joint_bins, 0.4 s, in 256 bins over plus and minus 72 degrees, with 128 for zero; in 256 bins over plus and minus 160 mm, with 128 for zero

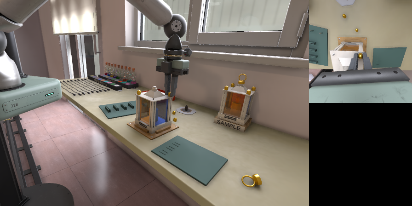R joints -23 46 -7 80 7 55 -50, 621 197 887, 0 0 -100, 90 -43 0, 14. Torso joints 498. Base. Camera 715 -400 1052, -23 91 -33, 96 26 5

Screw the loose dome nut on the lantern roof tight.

117 130 110 127 144 131 203 0 128 128 128 128
